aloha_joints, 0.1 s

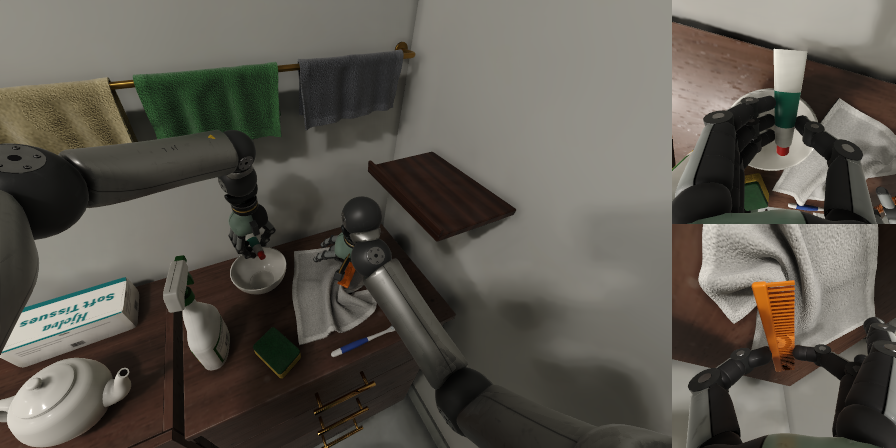R joints 25 4 -25 104 20 -111 -53, 593 -117 92, 29 0 -96, 49 86 14, 21, tips 0 -22 129, 23 90 138, 0 17 131, -23 90 138. L joints 101 12 -118 63 -69 14 -103, 683 134 110, 12 5 -99, 42 -91 1, 21, tips 0 21 145, 23 -18 146, 0 -18 146, -23 -16 147. Torso joints 724. Base. Head -8 42. Camera 139 -11 657, 73 -10 -67, -14 -99 0
[1.757, 0.206, -2.060, 1.093, -1.202, 0.238, -1.791, 0.17, 0.000, 0.021, 0.145, 0.023, -0.018, 0.146, 0.000, -0.018, 0.146, -0.023, -0.016, 0.147, 0.440, 0.070, -0.445, 1.813, 0.345, -1.937, -0.932, 0.17, 0.000, -0.022, 0.129, 0.023, 0.090, 0.138, 0.000, 0.017, 0.131, -0.023, 0.090, 0.138, 0.724, 0.000, 0.000, 0.000, -0.140, 0.732]

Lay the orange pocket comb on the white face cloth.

[1.757, 0.206, -2.060, 1.093, -1.202, 0.238, -1.791, 0.05, 0.000, 0.016, 0.143, 0.023, -0.016, 0.145, 0.000, -0.016, 0.146, -0.023, -0.013, 0.146, 0.428, 0.029, -0.409, 1.808, 0.302, -1.928, -1.049, 0.05, 0.000, -0.019, 0.128, 0.023, 0.090, 0.138, 0.000, 0.013, 0.129, -0.023, 0.090, 0.138, 0.724, 0.000, 0.000, 0.000, -0.139, 0.732]
